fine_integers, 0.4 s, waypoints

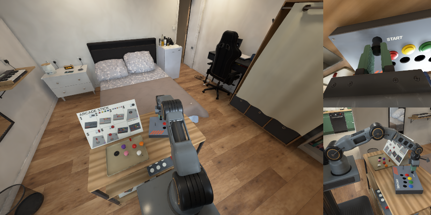R 636 -131 99, -1 0 -100, -38 -93 0, 17. Base. Camera 17 133 817, 68 -30 -67, -40 -92 0
63606,-13139,9851,30816,-6049,-157,1700,0,0,0

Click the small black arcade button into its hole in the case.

63639,-13229,9505,30798,-6039,-116,1,14,0,-4
